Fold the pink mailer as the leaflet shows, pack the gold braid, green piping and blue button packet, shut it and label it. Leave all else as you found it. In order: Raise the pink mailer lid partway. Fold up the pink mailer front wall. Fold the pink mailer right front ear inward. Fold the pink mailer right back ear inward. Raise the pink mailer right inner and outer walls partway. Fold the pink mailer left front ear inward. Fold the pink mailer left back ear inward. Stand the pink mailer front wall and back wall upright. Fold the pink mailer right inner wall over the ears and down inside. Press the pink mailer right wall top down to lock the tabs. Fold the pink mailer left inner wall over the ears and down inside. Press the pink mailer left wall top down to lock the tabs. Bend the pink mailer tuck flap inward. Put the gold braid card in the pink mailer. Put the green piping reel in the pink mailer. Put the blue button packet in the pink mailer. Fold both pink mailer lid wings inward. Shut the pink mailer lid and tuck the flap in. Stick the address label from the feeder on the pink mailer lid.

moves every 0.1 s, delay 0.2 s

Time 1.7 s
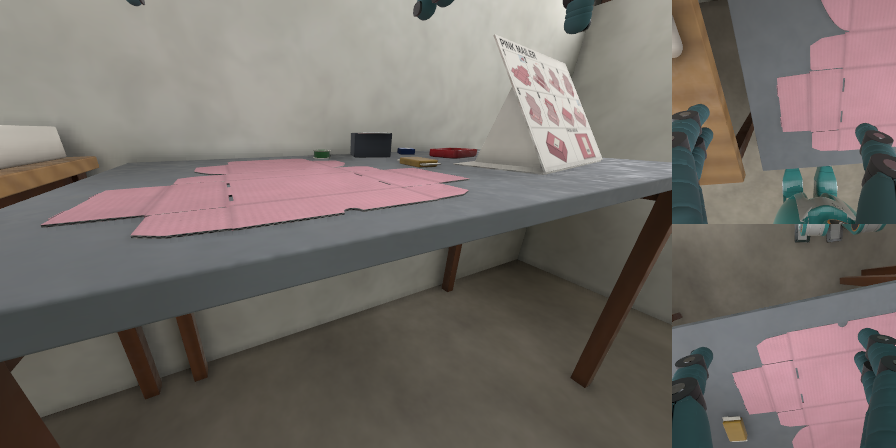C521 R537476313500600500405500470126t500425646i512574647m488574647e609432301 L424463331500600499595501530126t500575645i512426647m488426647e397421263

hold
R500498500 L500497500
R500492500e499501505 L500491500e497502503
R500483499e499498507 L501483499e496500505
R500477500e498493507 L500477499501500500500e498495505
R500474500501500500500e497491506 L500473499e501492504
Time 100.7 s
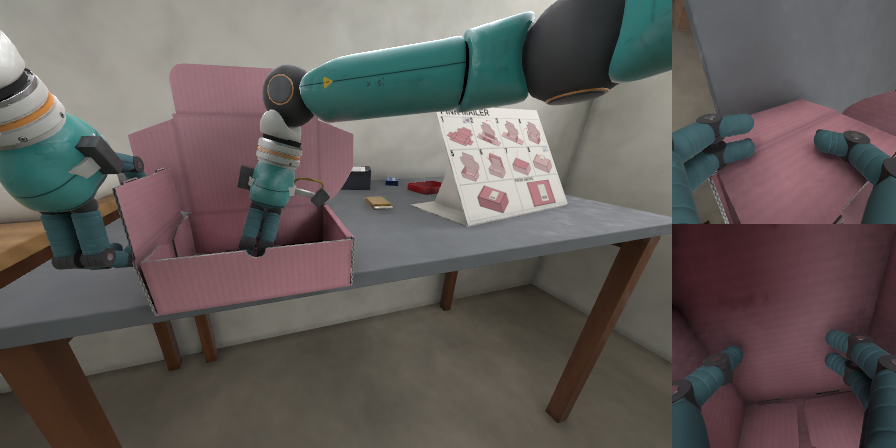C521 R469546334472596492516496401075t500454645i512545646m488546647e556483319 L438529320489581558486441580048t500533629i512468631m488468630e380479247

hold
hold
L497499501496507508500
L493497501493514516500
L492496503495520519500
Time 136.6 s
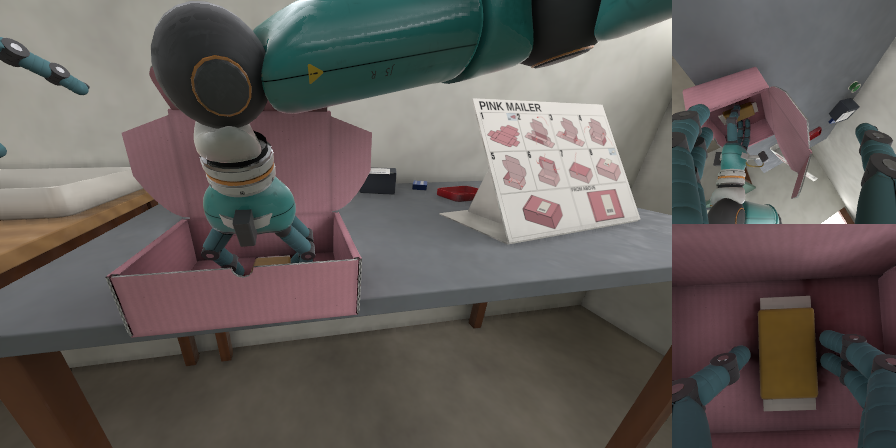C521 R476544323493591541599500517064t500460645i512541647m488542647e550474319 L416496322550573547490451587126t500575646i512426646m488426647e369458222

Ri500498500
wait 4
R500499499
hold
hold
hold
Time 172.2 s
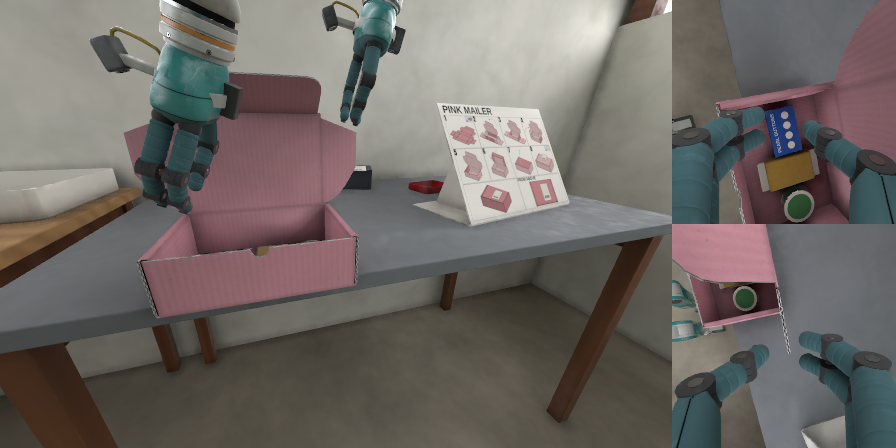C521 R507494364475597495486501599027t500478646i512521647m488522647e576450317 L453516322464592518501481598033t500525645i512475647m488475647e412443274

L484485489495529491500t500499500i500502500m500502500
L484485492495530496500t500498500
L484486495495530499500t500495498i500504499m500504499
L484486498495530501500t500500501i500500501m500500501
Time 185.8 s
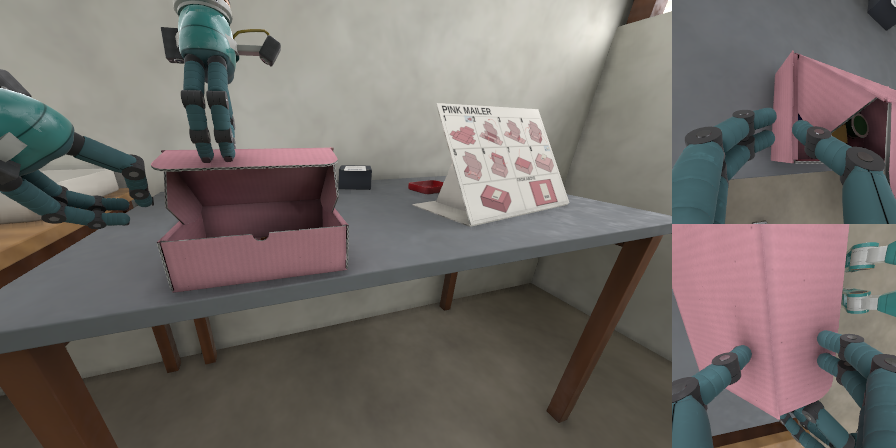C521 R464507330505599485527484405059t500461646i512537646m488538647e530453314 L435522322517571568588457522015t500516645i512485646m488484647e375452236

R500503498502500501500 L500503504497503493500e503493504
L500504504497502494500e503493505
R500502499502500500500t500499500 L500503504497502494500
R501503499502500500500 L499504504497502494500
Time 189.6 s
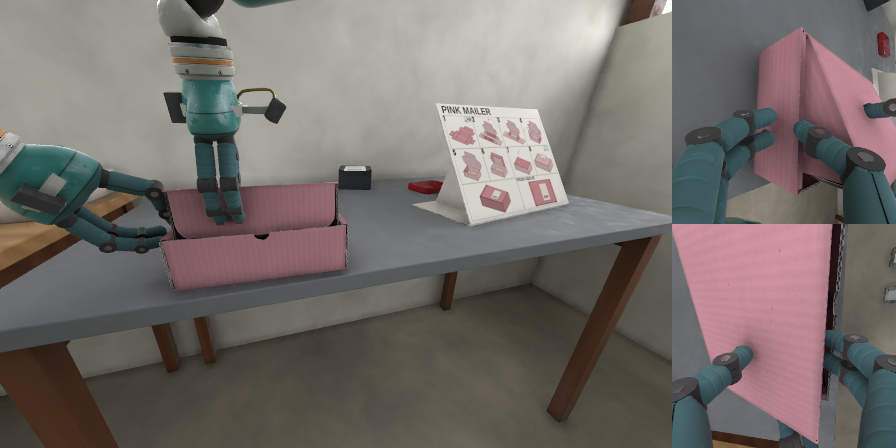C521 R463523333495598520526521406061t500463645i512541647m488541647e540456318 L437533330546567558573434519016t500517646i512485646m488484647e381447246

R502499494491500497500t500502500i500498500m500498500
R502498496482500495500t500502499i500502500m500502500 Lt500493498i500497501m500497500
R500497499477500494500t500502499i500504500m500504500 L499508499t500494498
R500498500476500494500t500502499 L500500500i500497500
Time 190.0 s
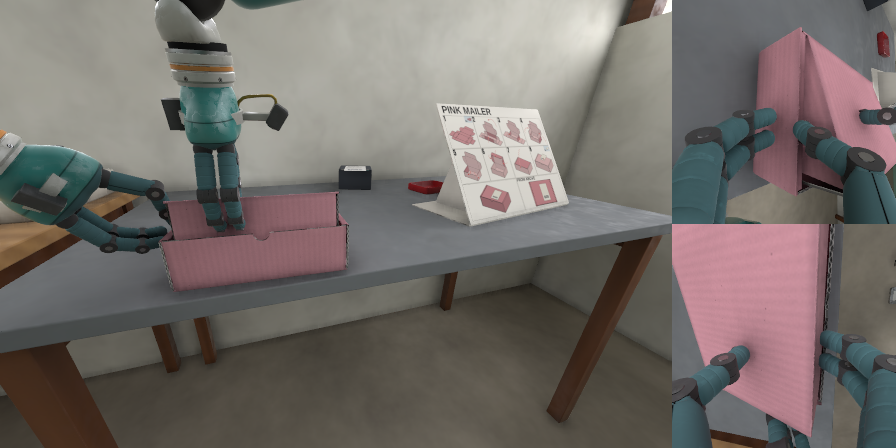C521 R464524331496599516526517405062t500460645i512538646m488538646e539456318 L437533330546567558573434519015t500517645i512485646m488484647e381447246

R500501500480500495500t500502500i500501500m500501500 L499493499t500494498i500498500
R500504498487500497500t500503500 L495485497t500496499
R500507497493500498500 L490474493t500501500
R501509497t500504500 L487467490t500506501
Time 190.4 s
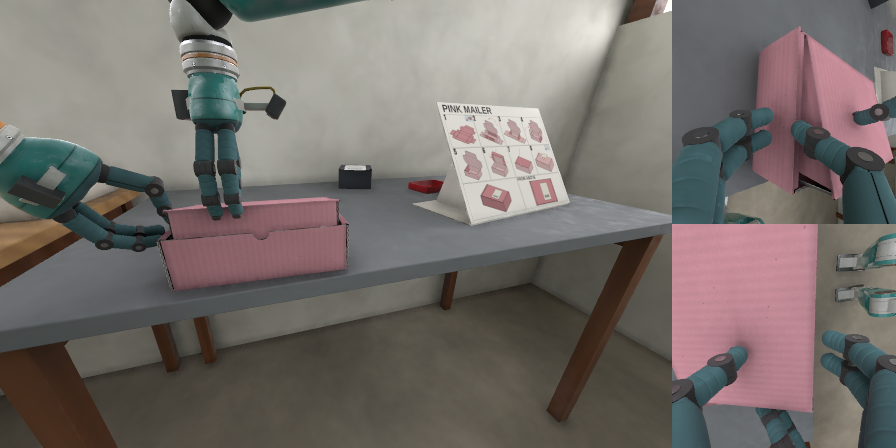C521 R464523330503599487526487404066t500458645i512542646m488542646e533460315 L437531329545569556574435520014t500513644i512482647m488482647e380445243

R501511497t500504500 L490475492t500507502
R500512498t500505500 L496490497500501500500
R500512498
R500510499
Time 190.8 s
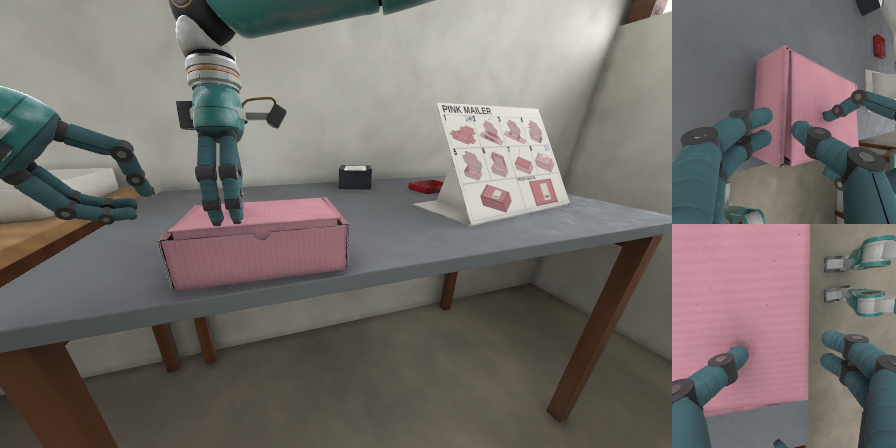C521 R464526330504599484525484405065t500459645i512541646m488541646e532462316 L433520326545569557574436520018t500517645i512482647m488482647e376444235

R500508498
hold
R501504497499499500500t500501501
R501499497501499500500
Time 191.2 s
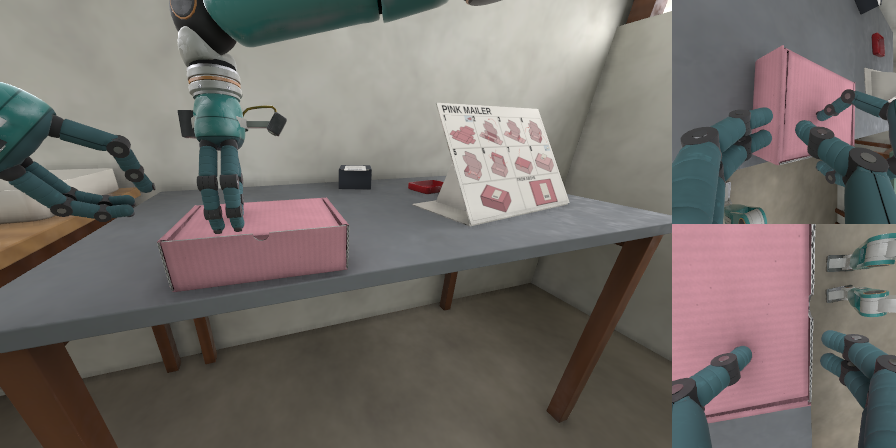C521 R464528330504599485525485404062t500462644i512541646m488541646e532463316 L433520326545569556574436520021t500519646i512482647m488481647e376445235

R500490499505500501500t500501501
R499481502509500503500t500499500
R499484502508500502500t500496500 L500500499
R500494501503500501500t500496500
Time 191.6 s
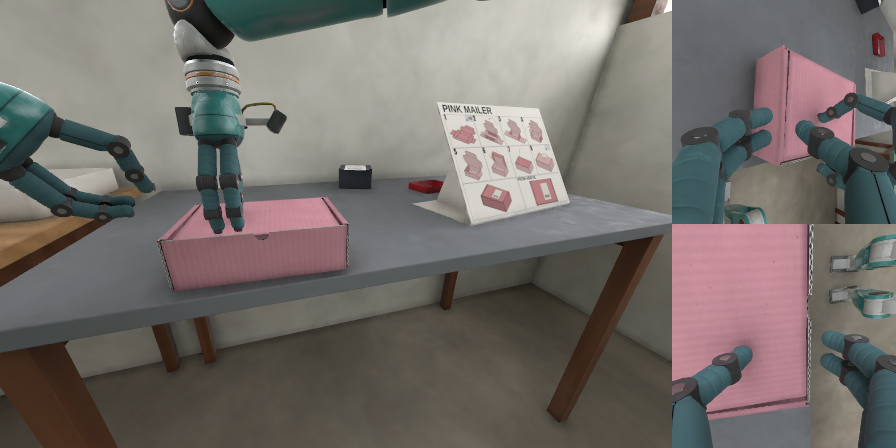C521 R464525329502600492526491404062t500463645i512541646m488541646e536459316 L433520326545569556574436520021t500519646i512482647m488481647e376444235

Rt500497500
hold
hold
hold
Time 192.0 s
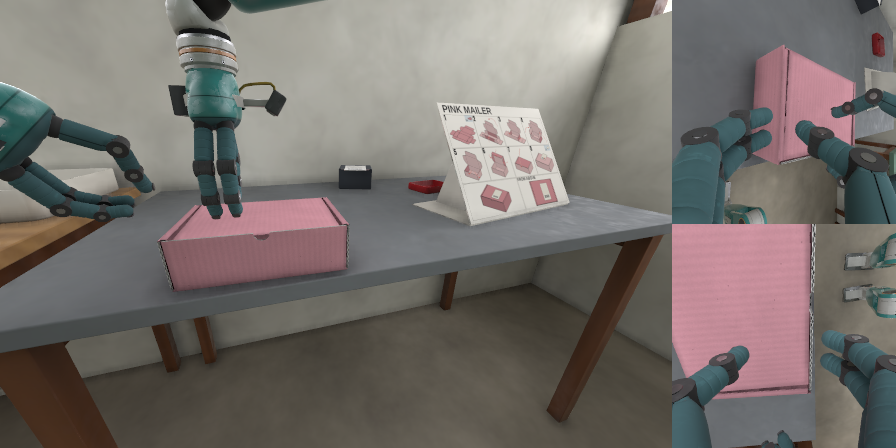C521 R464522330501600497526497404065t500459645i512541646m488541646e536458316 L433520326545569556574436520021t500519646i512482647m488481647e376444234

R514497517506503499500t500507500i500493500m500493500 L502498503498503501500t500495500i500505500m500505500
R528494535513507499500t500512500i500488500m500488500 L504494505496506501500
R535492542515509499500t500512500i500488500m500488500 L507492505494508501500t500498500i500501500m500501500
R535493541515508499500t500511500i500488500m500488500 L507493505494509502500t500494498i500504499m500504499
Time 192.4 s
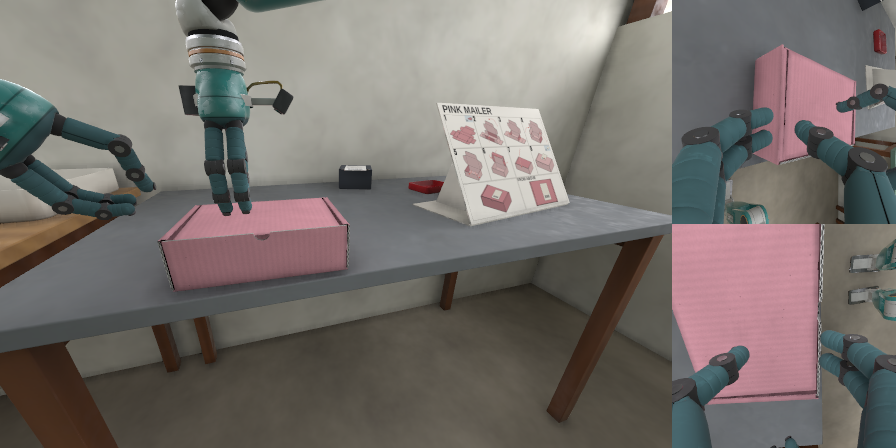C521 R470520338501600506521505402055t500464645i512536646m488536647e541456318 L434519327547571552575437518015t500516646i512485647m488484647e376446236

R534493541515508499500t500511500i500489500m500488500 L506494505495509502500t500499500i500502500m500502500
R533493540515509499500t500502500i500499500m500498500 L506496505495509501500i500502500
R534495540515509499500t500507498i500495499m500495499 L507497505494508501500
R534497541516508499500t500501500i500499500m500499500 L507498505494508501500
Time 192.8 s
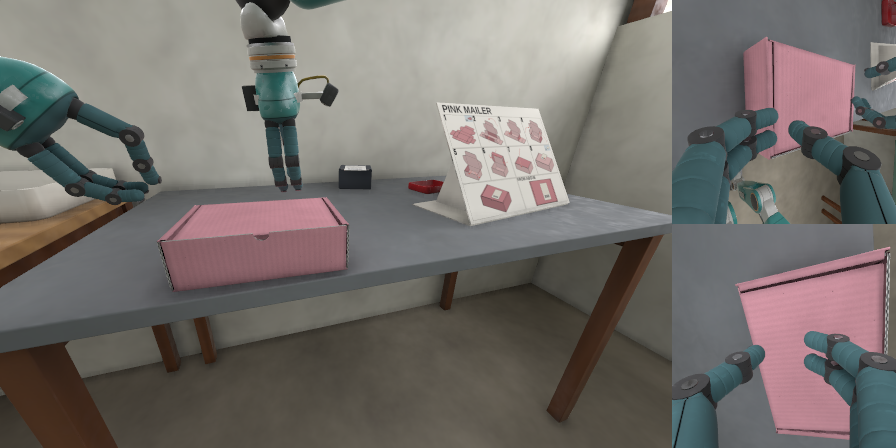C521 R484517356504596527509527404031t500476645i512524646m488524647e552452319 L436516329552576539579440513010t500513645i512487647m488487647e378448241

R535501541516508498500t500506499i500495499m500494499 L506498505495508501500
R534503541515508498500t500500501i500499500m500498500e513500500 L506499505495509502500
R534504541515509499500t500501500i500499500m500498500 L506499505495509502500
R533504542516509499500t500507498i500494499m500494499 L506499506495508501500
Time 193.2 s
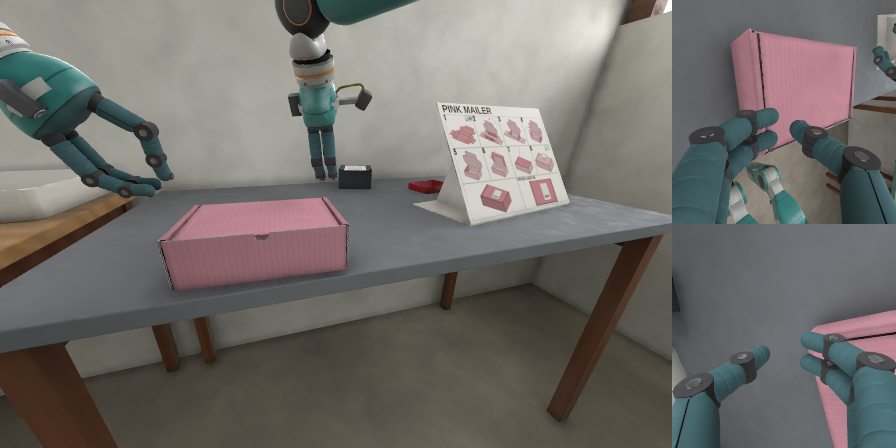C521 R499517375511587548498548412025t500480644i512522646m488521646e560451319 L439515330555580526581442508010t500514646i512487647m488487647e381450248

R534506541516508499500t500500501i500501500m500500501 L506500506494508501500
R534505541515508499500t500506499i500496500m500496499 L507499505494508502500
R533504541515508499500t500496502i500501502m500502501 L507499505495508502500
R533505541516508499500t500497501i500500501 L506499505495508501500
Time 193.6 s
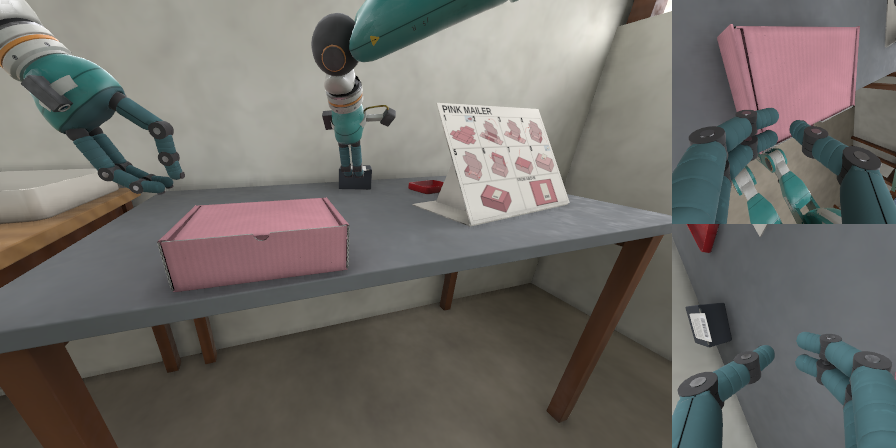C521 R512519391517576563489565424020t500482644i512520645m488518646e564454319 L442515332556582514582443503010t500514646i512487647m488487647e385451254

R533505541516508499500 L506500505495508501500
R531505538514508499500 L506500505495508502500
R519503524509505499500e494508500 L504500503497505501500
R507501508
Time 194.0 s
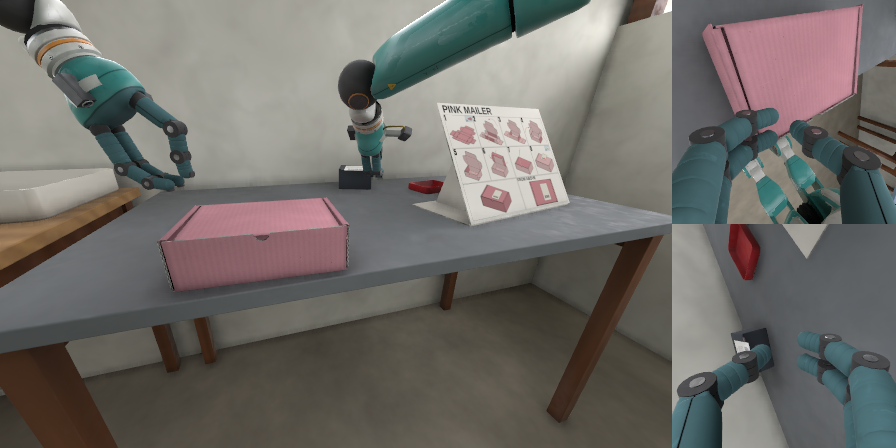C521 R527520412528559576481581445023t500479645i512520647m488519647e564462320 L445514334555584499584445497010t500514646i512487647m488487647e394453263

L499500500500500500500
hold
hold
hold
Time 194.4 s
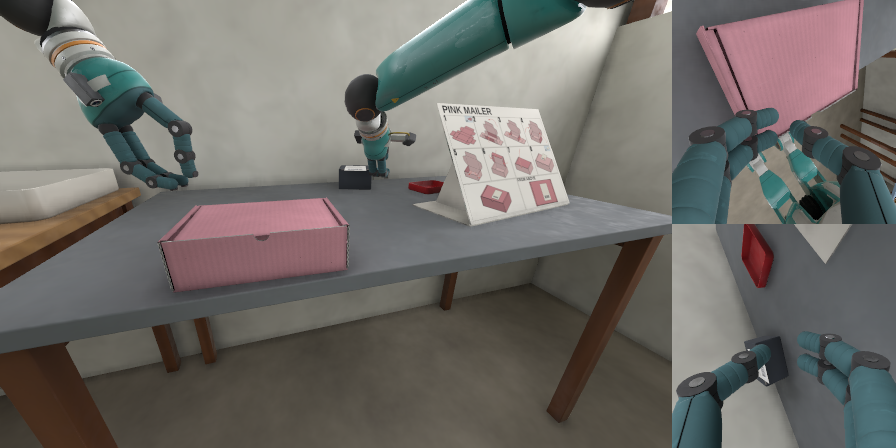C521 R529521414529556578480583448023t500479645i512520647m488520647e563462320 L445514335554584498584445496010t500514646i512487647m488487647e395454265

hold
B500499501
B501496503
B503491506
B504486510
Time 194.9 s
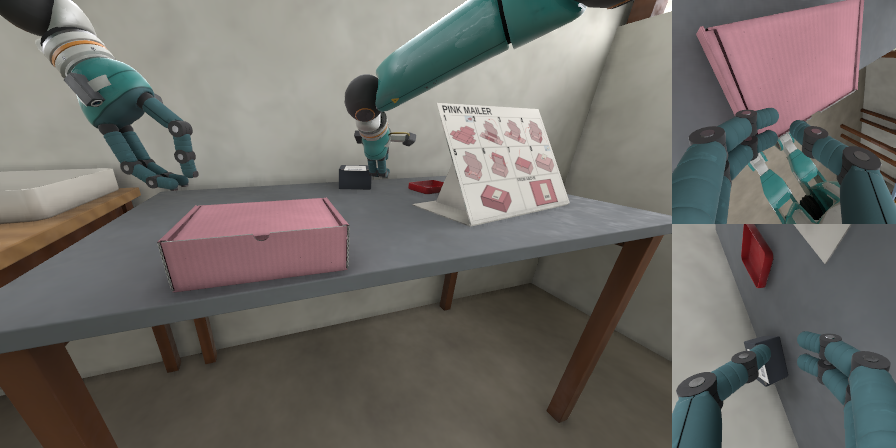C521 R529521414529556578480583448024t500479646i512520647m488520647e563462320 L445514335554584498584445496010t500514646i512487647m488487647e395453265

B505481513
L501500500 B506477516
B507474518
B508471520
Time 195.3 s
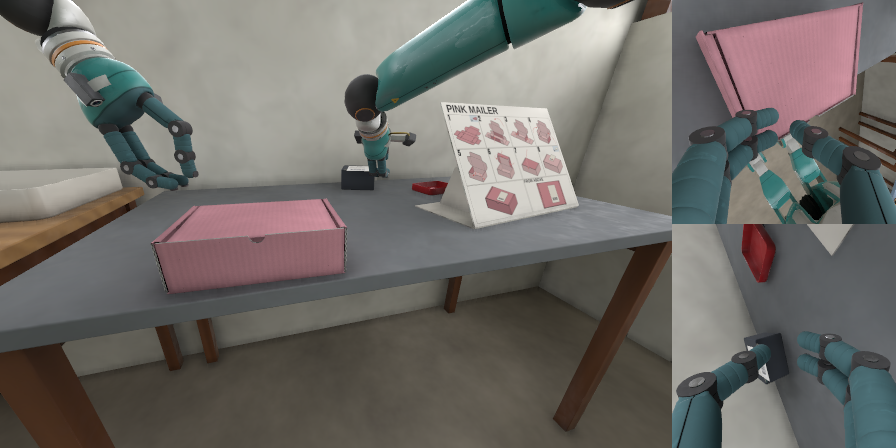C521 R529521414529556577480583448024t500479646i512520647m488520647e563462321 L445514335555584498584445496010t500514646i512487647m488487647e396453265

B509468522
B510466525
B510464526
B510463526
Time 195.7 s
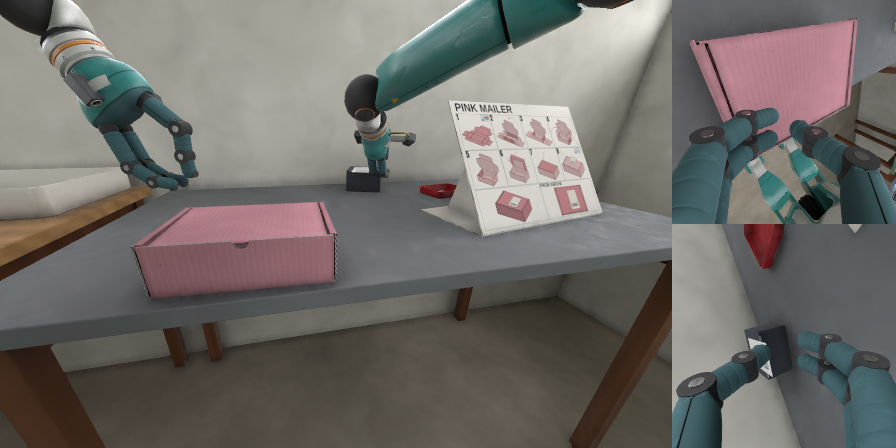C521 R529521414529556577480583447024t500479646i512520647m488520647e563462322 L445514335554584498584445496010t500514646i512487647m488487647e396453264

B510463526
B511463526
B511464526
B510465525
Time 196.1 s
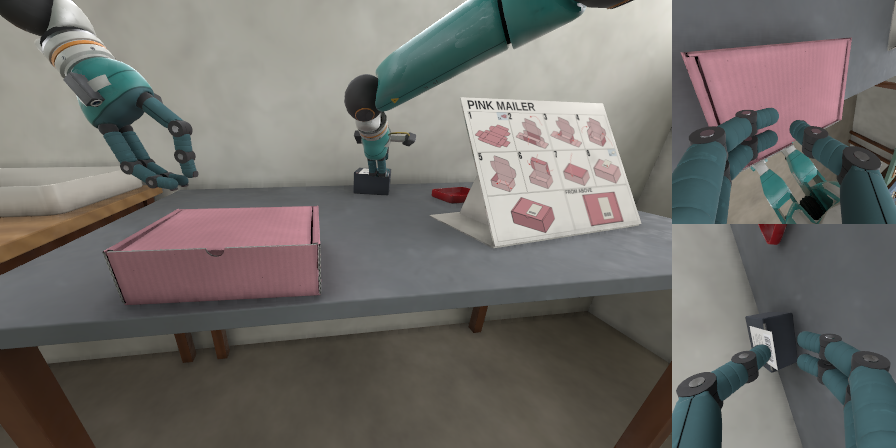C521 R529521414529556577480583447024t500479646i512520647m488520647e563462320 L445514335554584498584446496010t500514646i512487647m488487647e395453264

B509467523
B508470521
B507473519
B506476517
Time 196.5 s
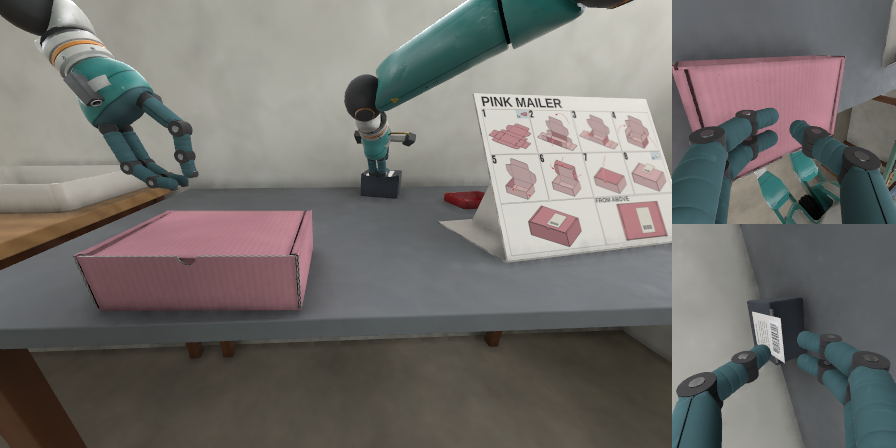C521 R529521414529556577480583447024t500479646i512520647m488520647e563462321 L445514335554584498584446496010t500514646i512487647m488487647e396453264

B506480514
B504485511
B503489508
B502494505
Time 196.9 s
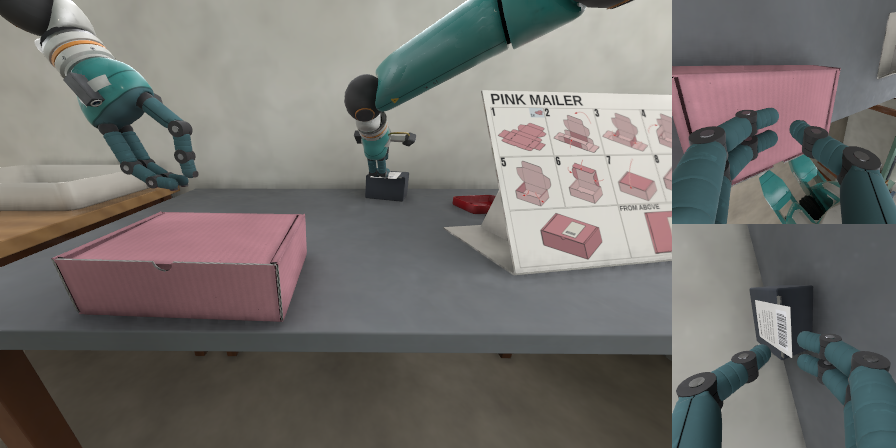C521 R529521414529556577480583447024t500479646i512520647m488520647e563462321 L445514335554584498584446496010t500514646i512487647m488487647e395453264

hold
hold
hold
hold
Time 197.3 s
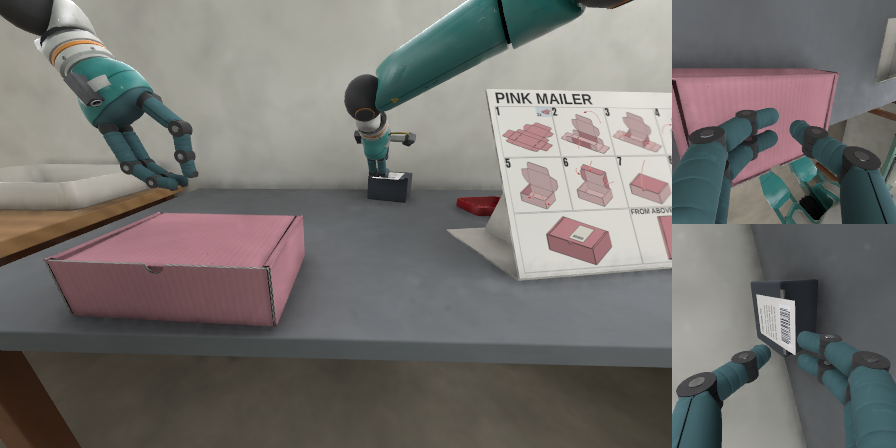C521 R529521414529556577480583447024t500479646i512520647m488520647e563462320 L445514335554584498584446496010t500514646i512487647m488487647e395453264

hold
hold
hold
R503515510
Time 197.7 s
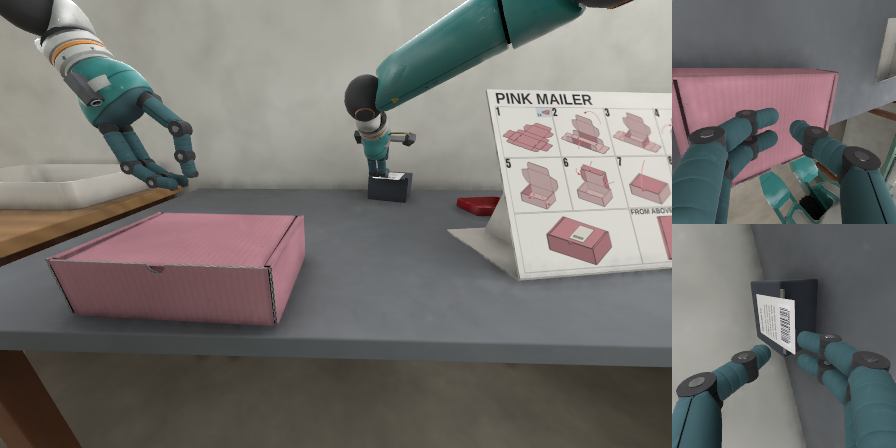C521 R529521414529556577480583447024t500479646i512520647m488520647e563462320 L445514335554584498584446496010t500514646i512487647m488487647e395453264

R506528520t500501500m500499500
R507528522t500504499i500497499m500497499
R507517519t500503500i500497500m500497500
R506510515t500503499m500498499
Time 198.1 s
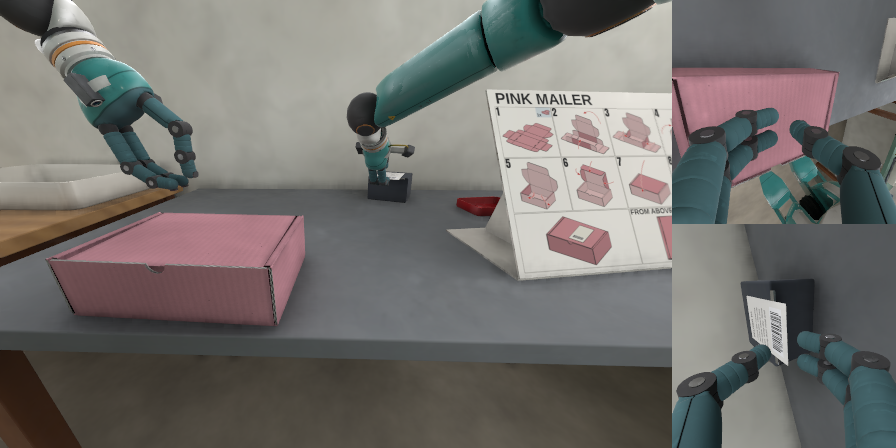C521 R531528419529556577480583447023t500480645i512520647m488519647e559468320 L445514335554584498584446496010t500514646i512487647m488487647e395453264

R505505513t500502500m500498500
R504502510t500504500i500496500m500496500
R502501506i500495500
R501500503t500504500m500496500
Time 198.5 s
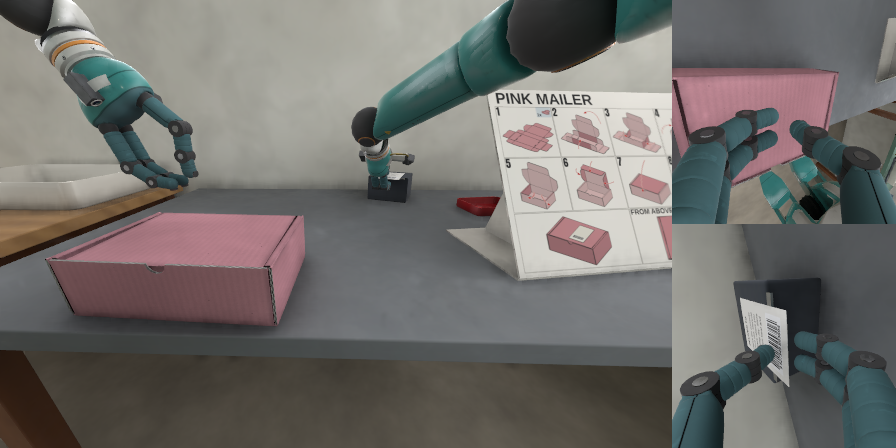C521 R533532426529556577480583447017t500483645i512517646m488516646e553475319 L445514335554584498584446496010t500514646i512487647m488487647e395453264

Rt500504500i500495500m500496500
Rt500504500i500495500m500496500
Rt500504500i500495500m500496500
Rt500504500i500495500m500496500
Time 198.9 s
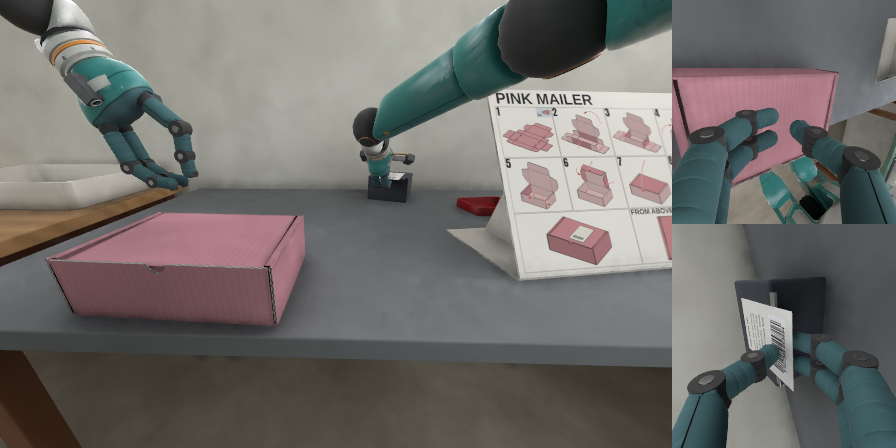C521 R533532427529556577480583447006t500489645i512511647m488511646e550477319 L445514335554584498584446496010t500514646i512487647m488487647e395453264

Rt500504500i500495500m500496500
Rt500499500i500495500m500495500
Rt500501499i500498499m500499499
Rt500505497i500496497m500497498
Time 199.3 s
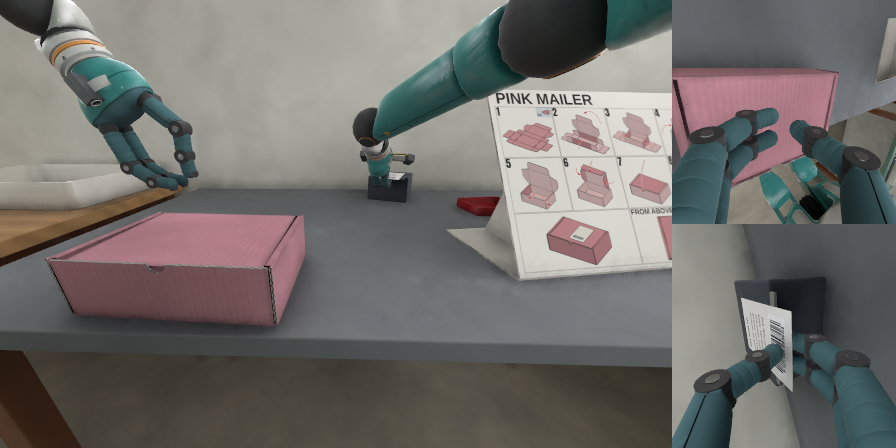C521 R533532427529556578480583448000t500491646i512508647m488508647e551477319 L445514335554584498584446496010t500514646i512487647m488487647e395453264

Rt500510496i500495497m500496498
R500498499t500510496i500494497m500495498
R499495497
R498491495i500493497m500495498
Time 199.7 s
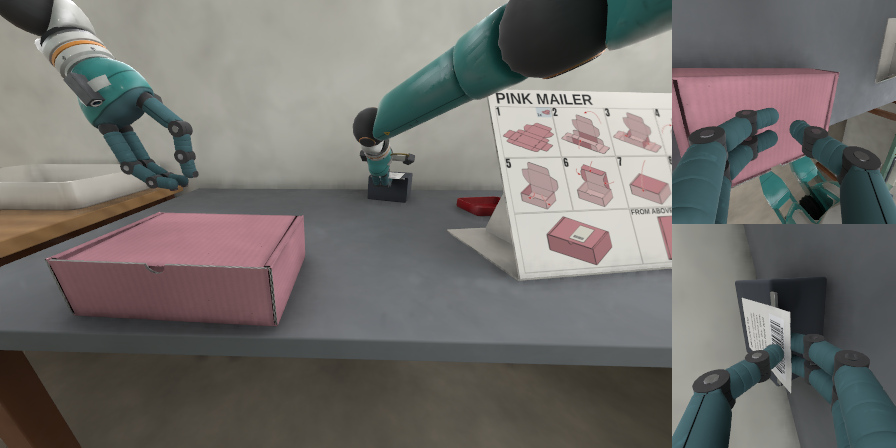C521 R534532427529556578480583448000t500492645i512507646m488507646e551477319 L445514335554584498584445496010t500514646i512487647m488487647e395453264

R497486492
R495477488m500494498
R494471485
R493461483
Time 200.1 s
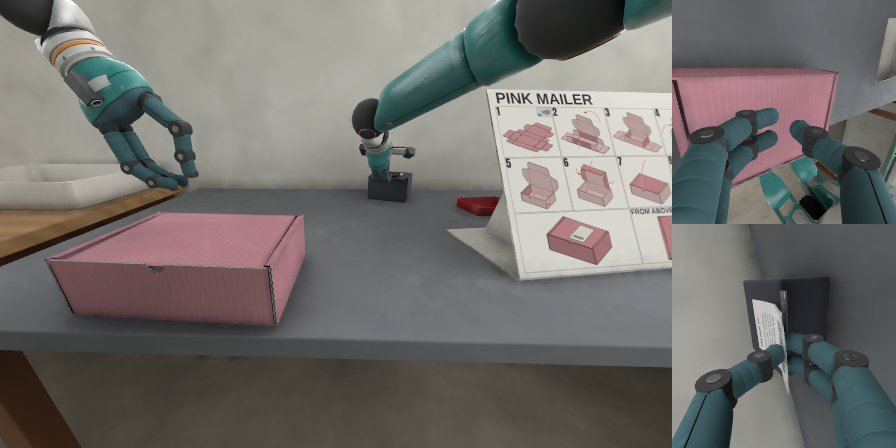C521 R532526424529556578480583448000t500493644i512506646m488507646e556470320 L445514335554584498584445496010t500514646i512487647m488487647e395453265

R492456482
R495469487
hold
hold
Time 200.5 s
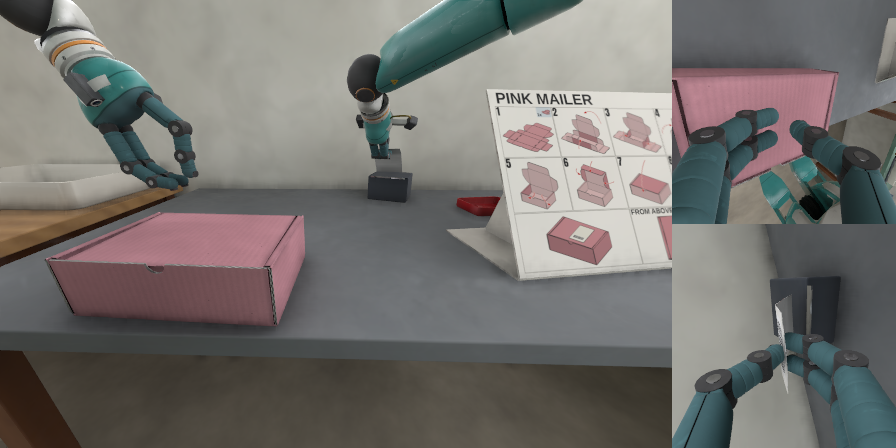C521 R530510417529556578480583448000t500493644i512506646m488507646e563459320 L445514335554584498584445496010t500514646i512487647m488487647e395453265

hold
hold
hold
R488499481500499500500e503490499
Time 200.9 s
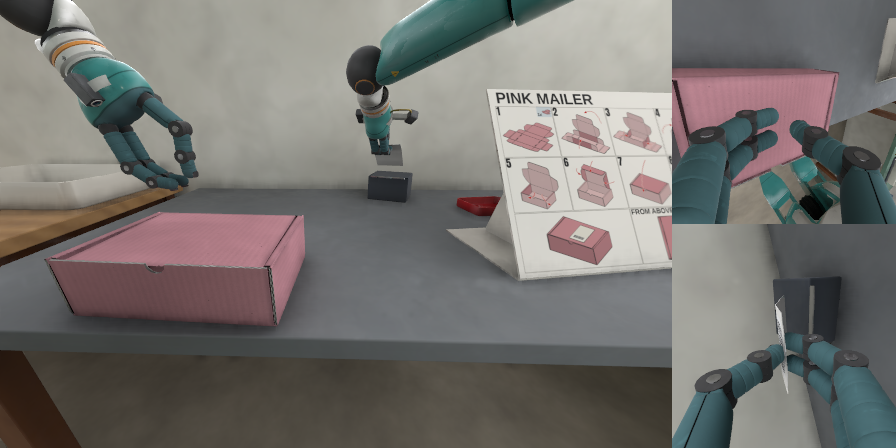C521 R530510417529556578480583448000t500493644i512506646m488507646e563458320 L445514335554584498584446496010t500514646i512487647m488487647e395453264

R476499462500497500500
R472498454500496500500
R472500453500496500500
R472500454500496500500
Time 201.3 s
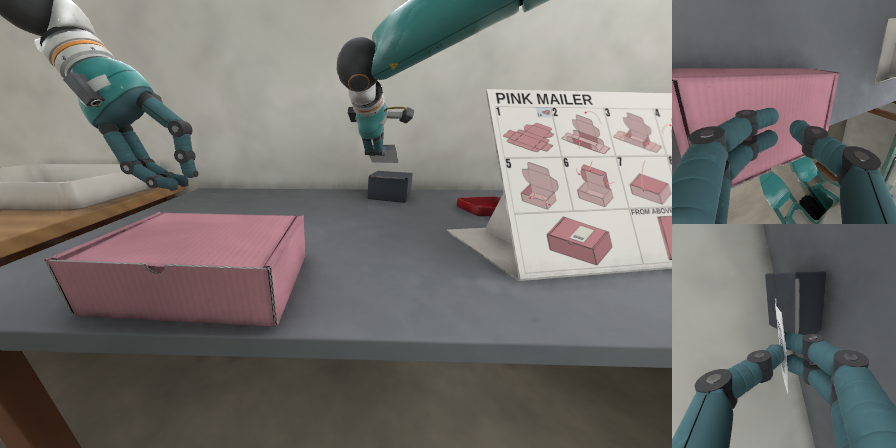C521 R523510406527556578482583447000t500493644i512506646m488507646e565455319 L445514335554584498584445496010t500514646i512487647m488487647e395453264

R471499454500496500500
R471499454500496500500e492491499
R471499454500496500500
R472499454500496500500
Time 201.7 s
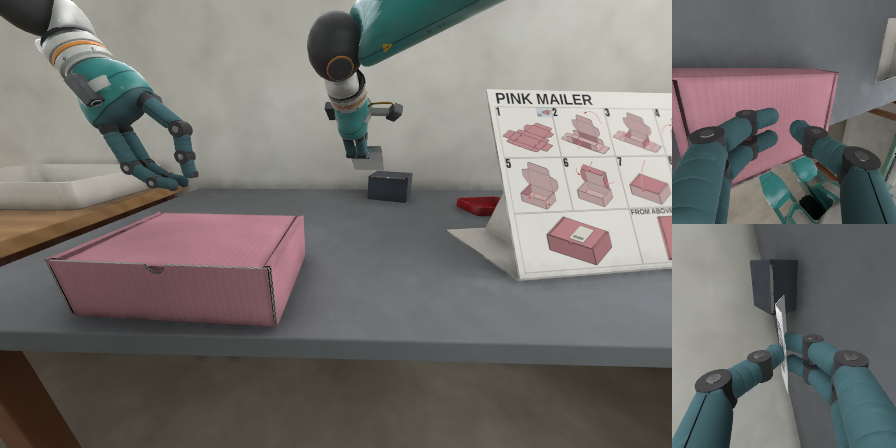C521 R510509383521556580486583446000t500493644i512506646m488507646e565451318 L445514335554584498584445496010t500514646i512487647m488487647e395453264

R472500454499496500500
R471499454499496500500
R471499455500497500500e475495499
R471499454500497500500
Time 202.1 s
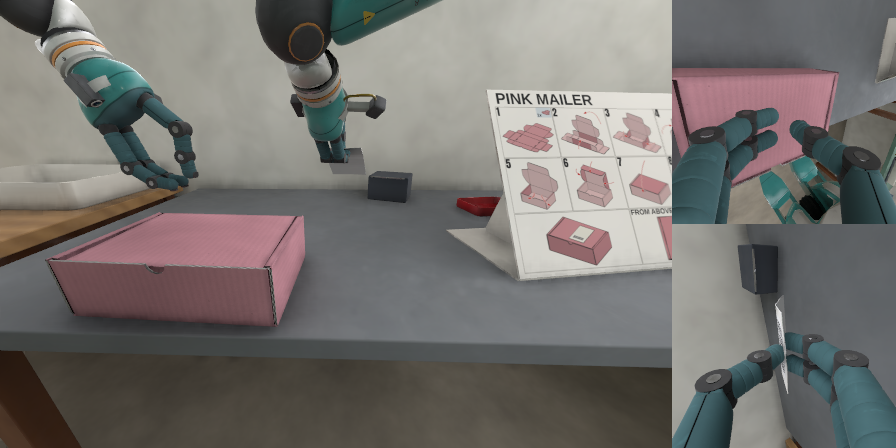C521 R498509363516556581489583445000t500493644i512506646m488507646e558449318 L445515335554584498584446496010t500514646i512487647m488487647e395454264

R472499454500496500500m500494497
R472499454500496500500e466493494
R472500455500496500500e459482488
R471499455500496500500e456477483
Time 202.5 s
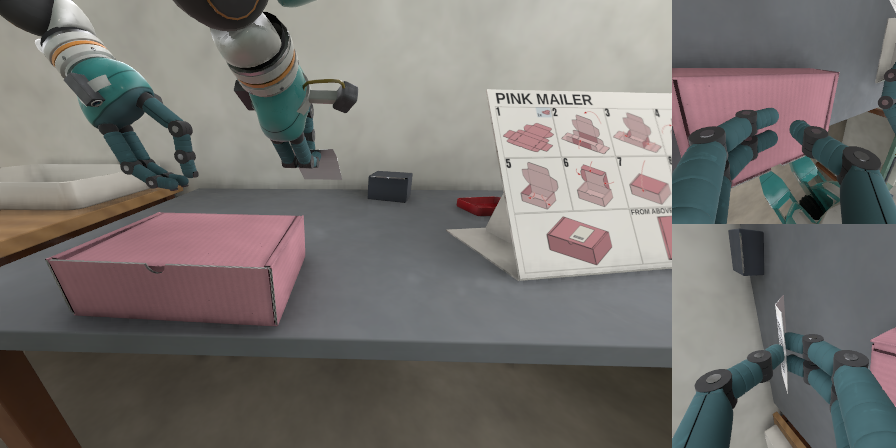C521 R488508345512556582492583445000t500493644i512506646m488506646e549448318 L445514335554584498584446496010t500514646i512487647m488487647e395453264

R471499454499496500500e456477479
R471500455499496500500e457484478
R469503459500496500500e456490476
R462511473e457501477
